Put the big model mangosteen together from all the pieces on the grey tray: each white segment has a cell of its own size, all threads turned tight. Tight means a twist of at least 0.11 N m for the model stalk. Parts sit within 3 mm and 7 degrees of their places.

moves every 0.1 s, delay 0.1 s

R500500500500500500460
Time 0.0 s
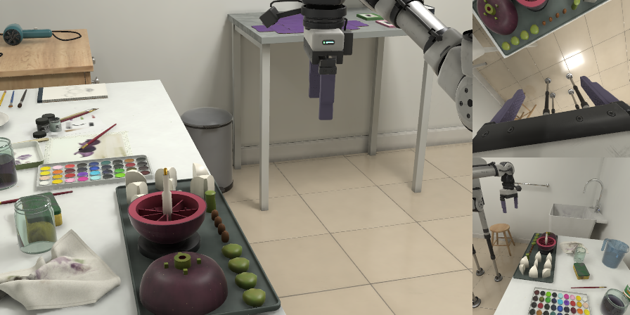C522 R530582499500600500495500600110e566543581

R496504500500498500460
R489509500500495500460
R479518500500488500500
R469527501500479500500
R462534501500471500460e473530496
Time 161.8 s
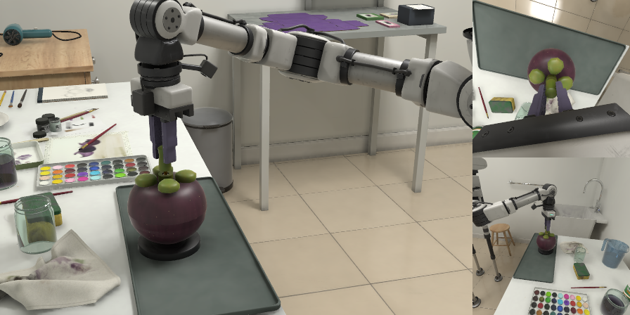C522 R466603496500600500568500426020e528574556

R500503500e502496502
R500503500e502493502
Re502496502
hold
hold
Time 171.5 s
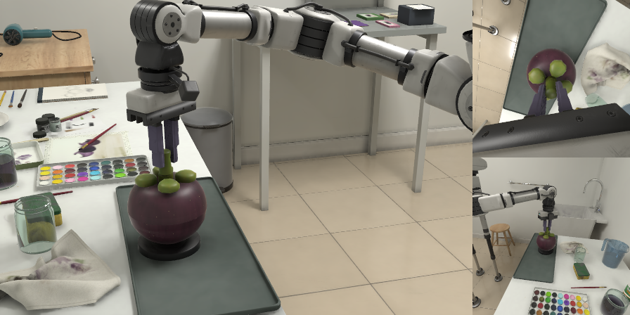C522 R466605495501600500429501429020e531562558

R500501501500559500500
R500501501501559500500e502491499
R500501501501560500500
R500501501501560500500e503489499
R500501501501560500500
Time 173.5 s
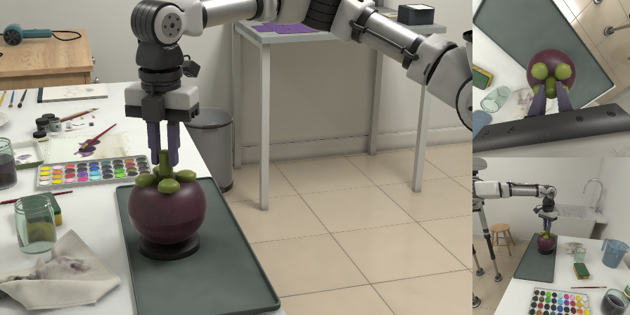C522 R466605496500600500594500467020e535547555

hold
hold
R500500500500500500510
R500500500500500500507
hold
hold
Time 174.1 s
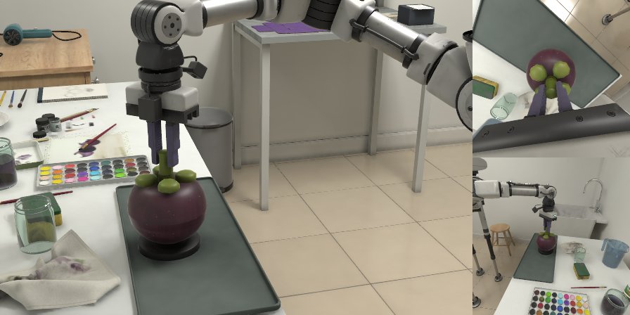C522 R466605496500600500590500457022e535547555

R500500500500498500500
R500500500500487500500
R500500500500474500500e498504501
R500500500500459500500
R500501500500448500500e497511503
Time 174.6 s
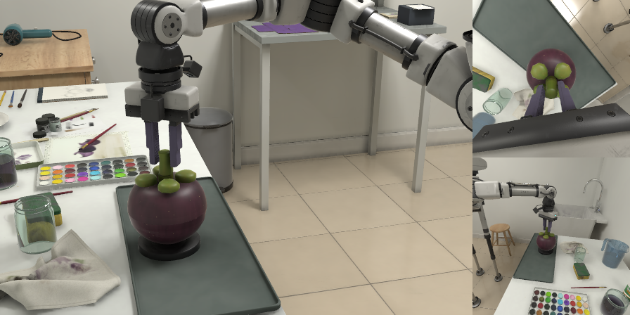C522 R466605496500600500597500475027e535548556

R500501500500442500500
R500500499500440500500e497511502
R500500500500440500500
R500500500500441499500e497510501
R500500500500441500500
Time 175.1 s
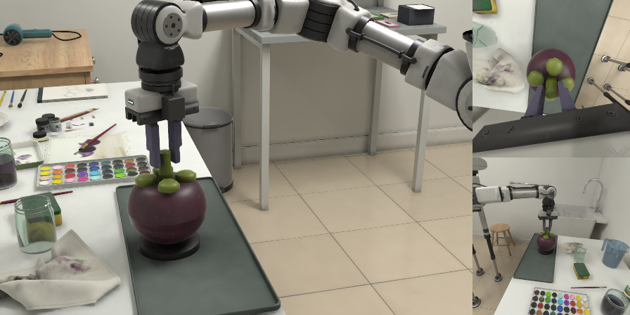C522 R466605496500600500571500570027e533554557

R500500500500440500500e497508500
R500500500500440500500
R500500500500441500500e497509500
R500501500500441500500
R500500500500440500500e498507500
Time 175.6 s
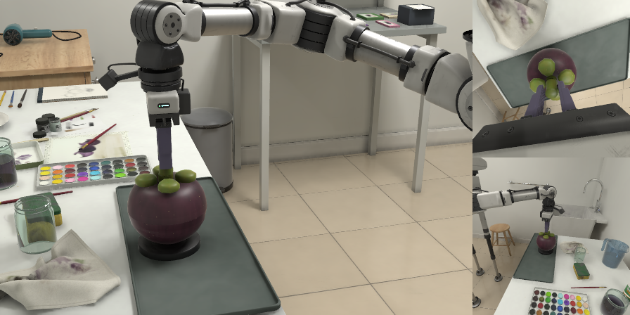C522 R466605496500600500470500596027e532560558

R500500500500440500500
R500500500500440500500e499505500
R500501500500440500500
R500500500500441500500
R500500500500441500500e499505500
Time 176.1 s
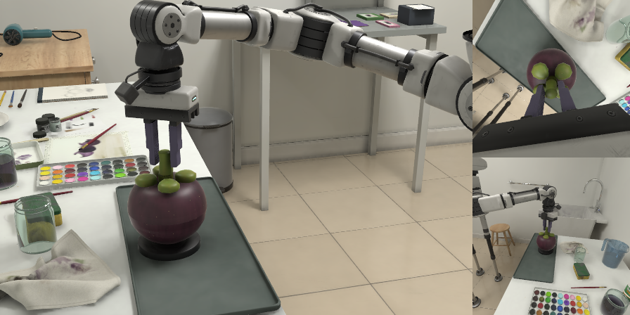C522 R466605496501600500401501517027e530564558

R500500500500440500500
R500500500500440501500e499504500
R500500500500441500500e502495501
R500500500500441500500e502491500
R500499500500440500500
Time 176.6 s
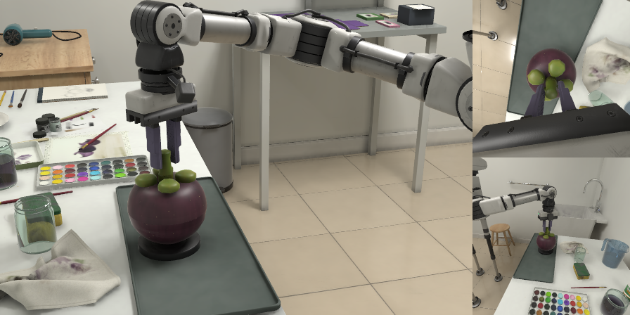C522 R466606496501600500440501420027e530565558

R500500500500440500500e499504500
R499500500500442500500
R500500500500453500500e499504500
R500501500500466500500
R500500500500481500500
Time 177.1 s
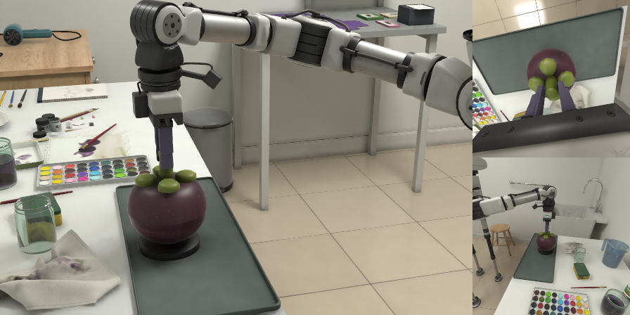C522 R466605496500600501537500407027e530566557

hold
hold
hold
R500500500500500500493
hold
hold
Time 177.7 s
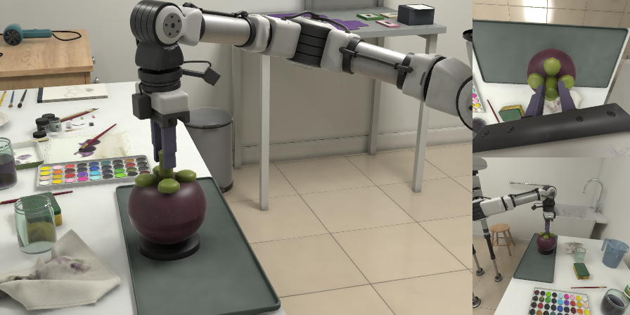C522 R466605496500600501552500415027e530567557

R500500500500500500493
hold
R500500500500500500493
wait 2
R500500500500507500500
R500500500500519500500e501495500
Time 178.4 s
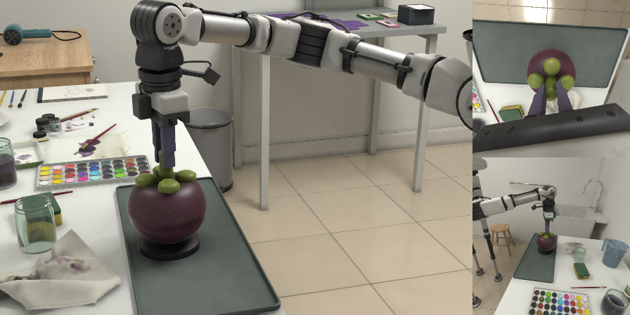C522 R466605496500600501551500414019e530567557

R500500500500533500500
R500500500500547500500e502495501
R500500500500556500500
R500500500500559500500e502495501
R500500500500560500500e502491500
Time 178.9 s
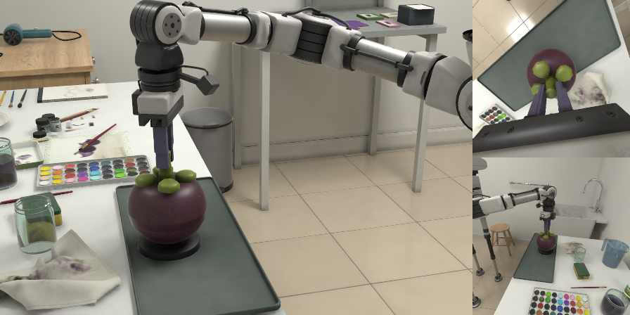C522 R466605496501600500477501403019e530565558

R500500500500560500500
R500500500500560500500e502493500
R500500500500560500500
R500500500500560500500e502492500
R500501500501560500500
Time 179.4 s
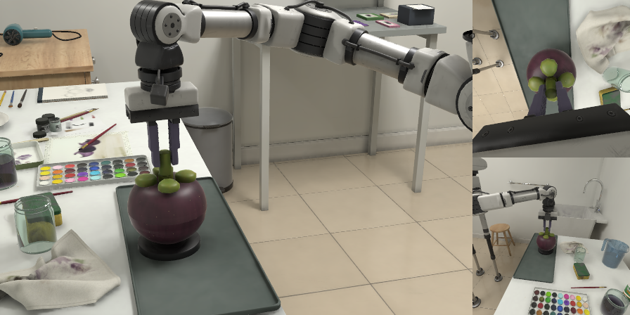C522 R466605496501600500403501477019e531561558

R500501500501559500500e503489499
R500501500501559500500
R500501500501560500500e503487498
R500501500500560500500
R500501500500560500500e503490499
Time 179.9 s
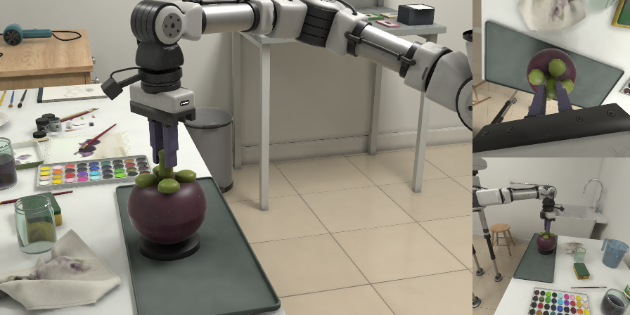C522 R466605496500600500435500576019e532556557

R500501500500560500500
R500501500500559500500e503487497
R500501500500559500500
R500501500500560500500e500500500
R500501500500560500500
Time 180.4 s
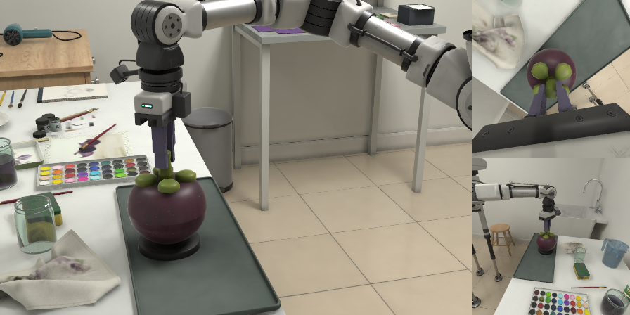C522 R466605496500600500537500593019e534550556

R500501500500560500500
R500501500500560500500e499502500
R500501500500559500500
R500500500500559500500e501493498
R500500500500553500500
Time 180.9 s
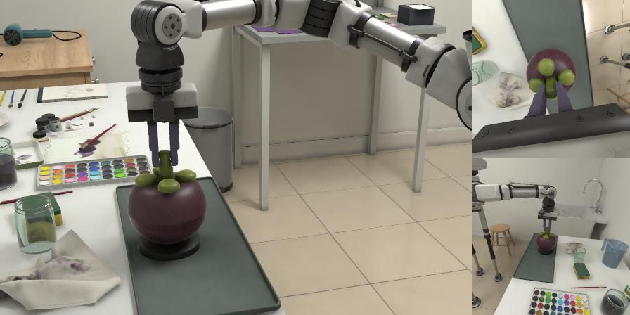C522 R466605496500600500600500509019e534551556

R500500500500542500500
R500500500500527500500e502493497
R500500500500512500500
hold
hold
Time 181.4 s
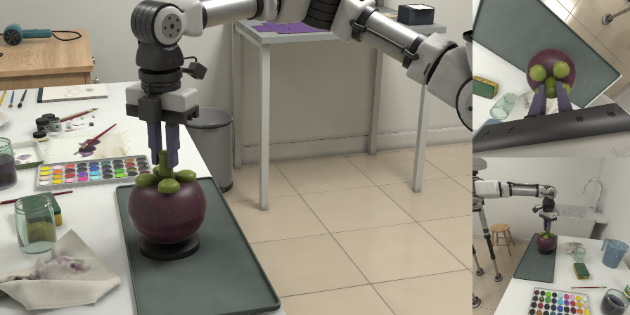C522 R466606496500600500590500457019e535547555

R500500500500500500510
R500500500500500500507
hold
hold
R500500500500498500500
R500500500500488500500
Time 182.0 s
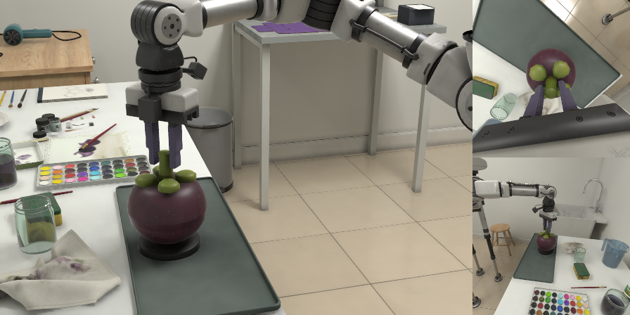C522 R466606496500600500590500457027e535547555

R500500500500475500500
R500500500500460500500e497508502
R500501500500449500500
R500500500500443500500e497511503
R500500500500442499500
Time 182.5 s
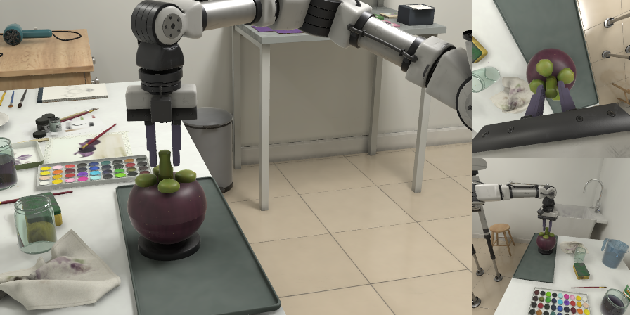C522 R466606496500600500598500521026e534551556

R500500500500442500500e497510501
R500501500500442500500
R500500501500442500500e497509501
R500500500500442500500
R500500500500442500500e497508500
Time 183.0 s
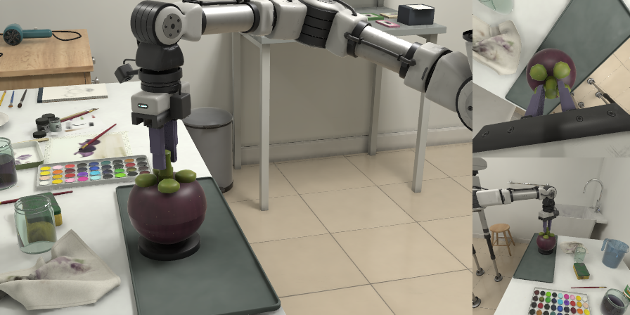C522 R466606496500600500529500596026e532556558

R500500500500444500500
R499500500500454500500
R500500500500467500500e499504500
R500501500500482500500
R500500500
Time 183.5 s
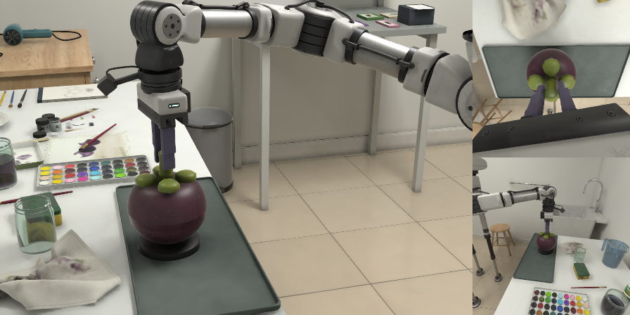C522 R466606496500600500450500587026e531561558

hold
hold
R500500500500500500493
hold
hold
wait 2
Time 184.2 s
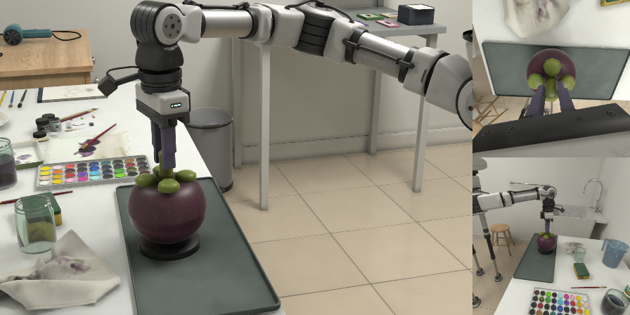C522 R466606496500600500448500586020e531561558

R500500500500500500493
hold
R500500500500500500493
R500500500500507500504
R500500500500518500500
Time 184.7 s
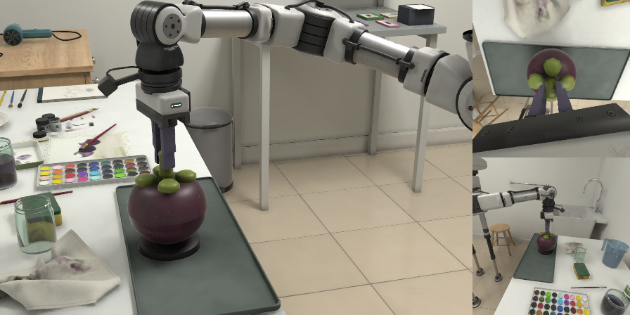C522 R466606496500600500449500586019e531561558

R500500500500533500500e501493499
R500500500500547500500
R500500500500555500500e502490499
R500500500500557500500
R500500500500558500500e502489498
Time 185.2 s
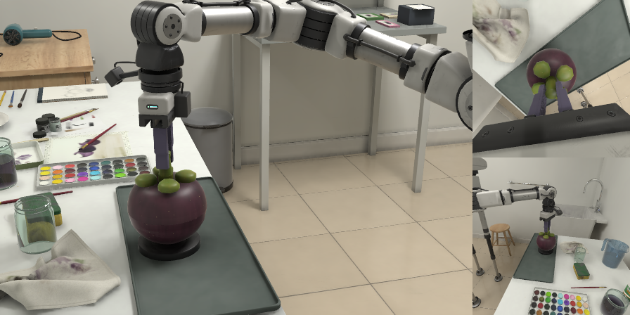C522 R466606496500600500522500598019e532558558

R500500500500558500500
R500500500500558500500e503489498
R500500500500559500500
R500500500500559500500e503487497
R500500500500559500500
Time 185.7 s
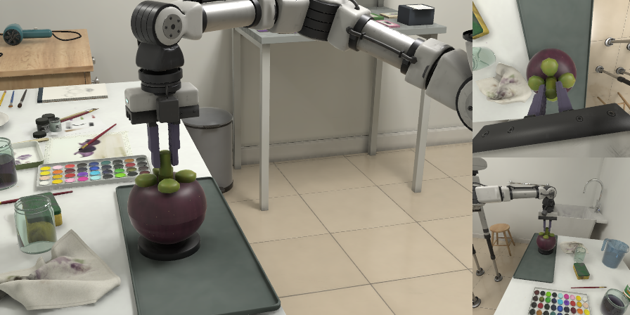C522 R466606496500600500596500528020e533553557

R500500500500553500500e503487496
R500499500500542500504
R500499501500527500500
R500499500500512500500
hold
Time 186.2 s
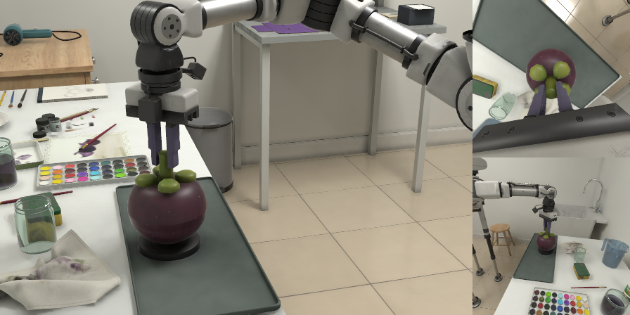C522 R466606496500600500590500457020e535547555

R500499500500501500504
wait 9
R500499500500500500510
R500499500500500500507
hold
hold
R500499500
hold
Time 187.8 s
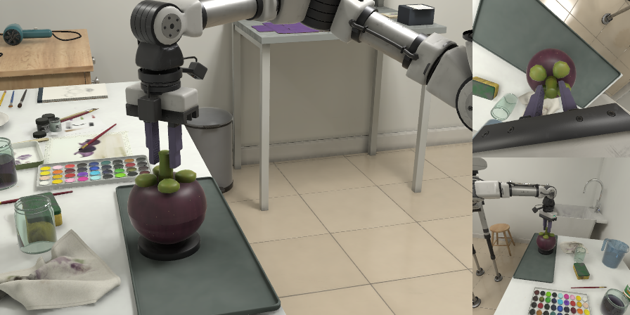C522 R466605496500600500590500456029e535547555

R500500500500495500500
R500500500500487500500
R500500500500475500500e499504501
R500500500500464500500
R500500500500457500500
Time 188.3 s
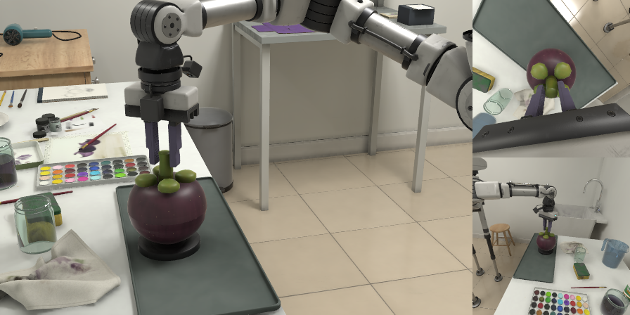C522 R466605496500600500597500474026e534548556

R500501500500455500500e498509503
R500501500500460500500
R500500500500469500500
R500500500500480500500
R500500500500491500500
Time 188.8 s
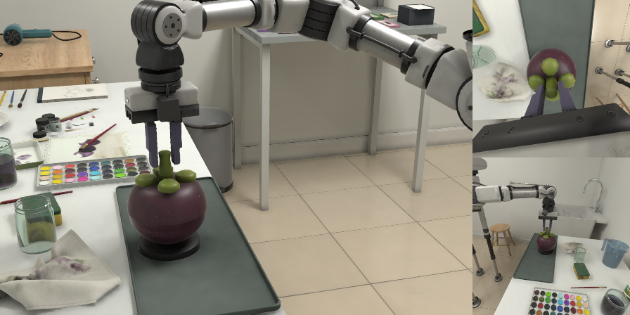C522 R466605496500600500590500544026e533553557

hold
hold
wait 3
R500501500
hold
hold
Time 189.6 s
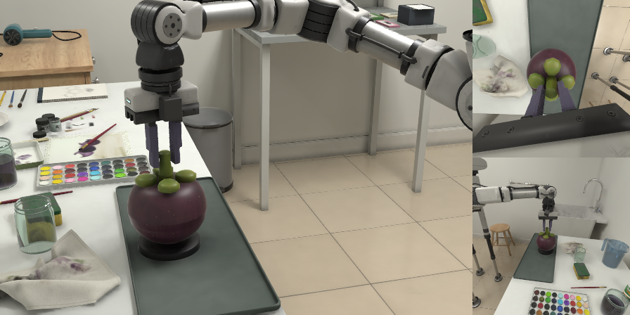C522 R466605496500600500586500551026e533554557

hold
R500500500500500500474
hold
hold
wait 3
R500500500500505500500
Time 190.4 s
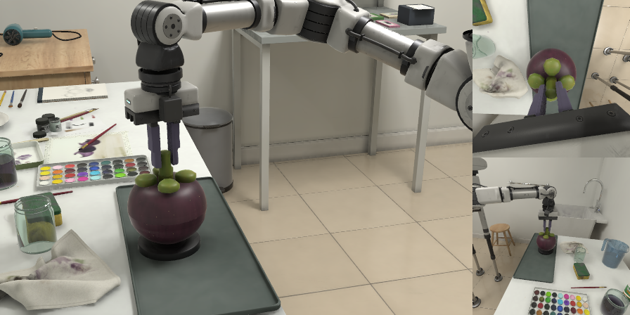C522 R466606496500600500586500551019e533554557

R500500500500514500500e500495498
R500500500500526500500
R500500500500538500500e502490497
R500500500500545500500
R500500500500547500500
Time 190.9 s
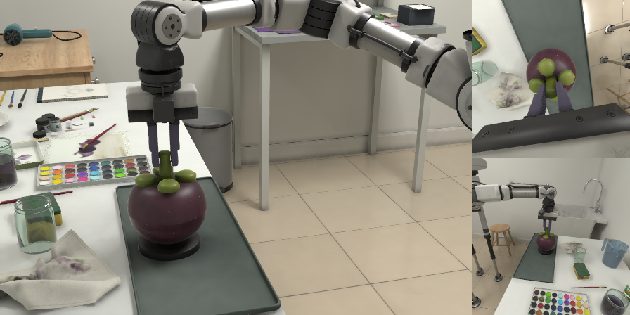C522 R466606496500600501599500512020e534551557

R500500500500542500500e502491497
R500500500500534500500
R500500500500522500500
hold
R500500500500503500500
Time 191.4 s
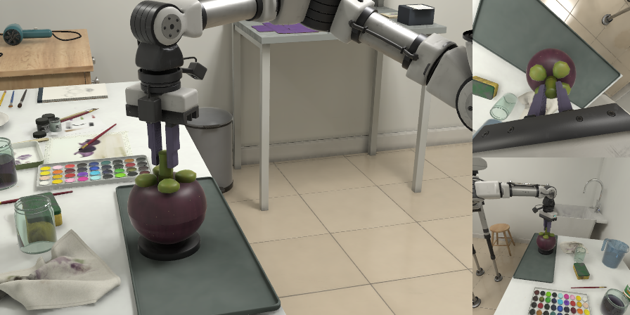C522 R466606496500600500590500455019e535547555

hold
hold
R500500500500501500510
R500500500500501500508
hold
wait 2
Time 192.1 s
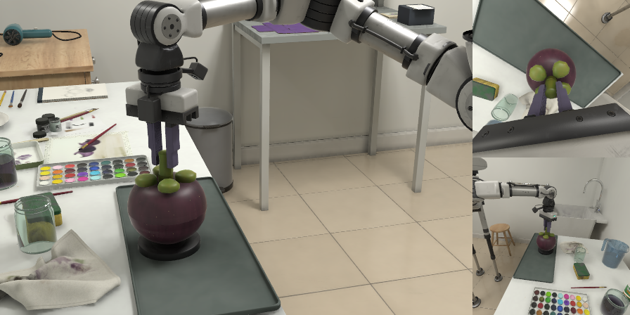C522 R466606496500600500589500455026e535547555

hold
hold
hold
R500489500
R501477500
R508462501e505492501
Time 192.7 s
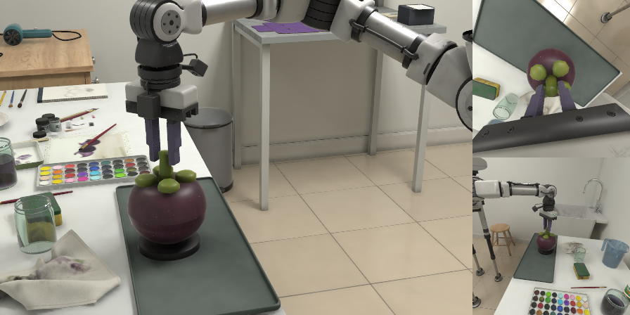C522 R466603496500600500589500454027e535547555

R516453502
R528455502
R537465502
R534481502
R524495502
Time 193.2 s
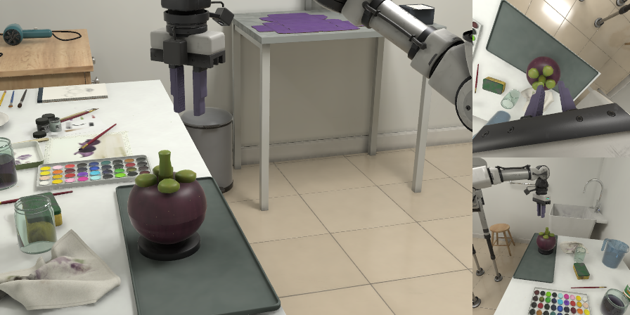C522 R479582497500600500589501454027e542539559

R512501501
hold
hold
R500501500
hold
hold
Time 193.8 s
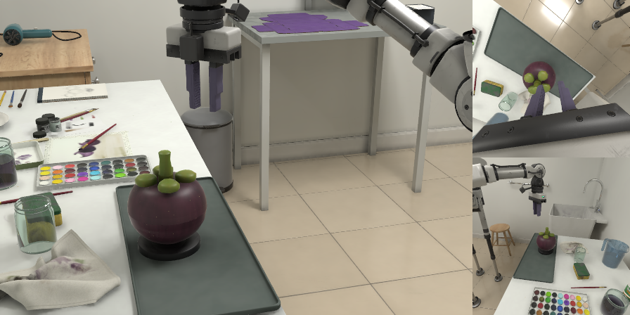C522 R483582497500600500589500454027e546538562

hold
hold
hold
hold
hold
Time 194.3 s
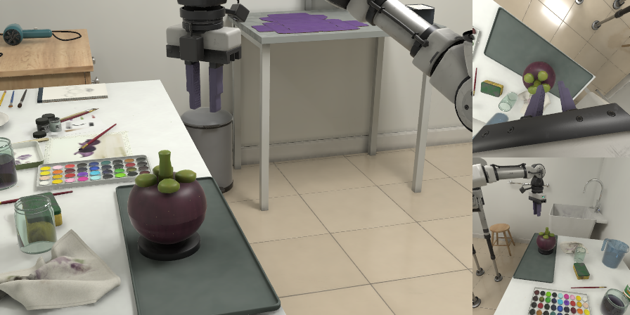C522 R483582497500600500589500454027e546538562

hold
hold
hold
hold
hold
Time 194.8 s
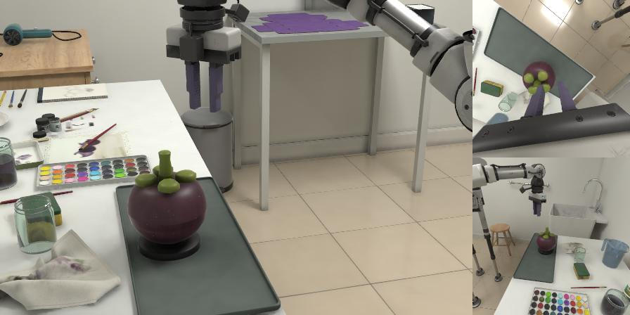C522 R483582497500600500589500454027e546538562

done
